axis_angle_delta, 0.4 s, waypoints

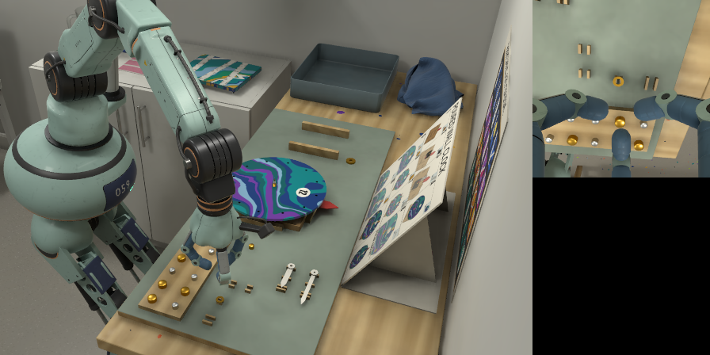R 490 -322 107, 1 0 -100, -40 -92 0, 26, tips 0 -21 133, 18 10 133, -18 11 133. Base. Camera 820 -978 836, -28 77 -58, 93 36 2

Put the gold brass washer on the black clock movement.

position: -0.3 0.5 -8.6; rotation: -0.37 0.21 -0.91 0.4; gripper: 2.6; thumb: 0.0 -0.1 0.0; index: -0.1 0.0 0.0; middle: 0.0 0.0 0.0
